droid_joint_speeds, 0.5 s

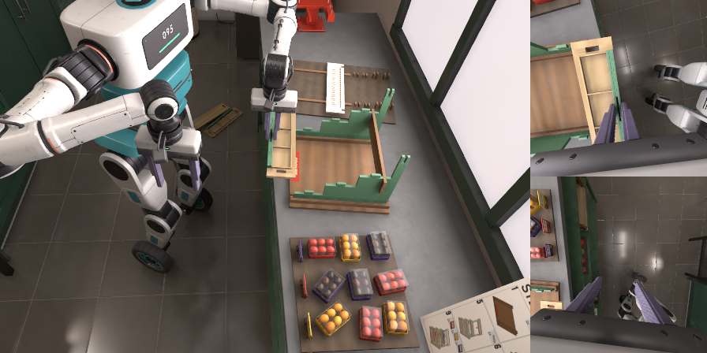R joints 134 71 -118 122 -71 95 -59, 352 -320 1070, -1 0 -100, -95 -31 1, 76. L joints 84 19 -86 94 84 -92 5, 448 41 942, 0 0 -100, -93 -36 0, 14. Torso joints 398. Base. Camera 741 -752 1816, -22 57 -79, 91 40 4

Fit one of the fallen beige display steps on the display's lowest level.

[0.01, 0.01, 0.00, 0.01, 0.00, 0.00, 0.00, 0.40, 0.00, 0.00, 0.00, 0.01, 0.00, 0.00, 0.01, 1.00, 0.000, 0.140, 0.000, -0.001]
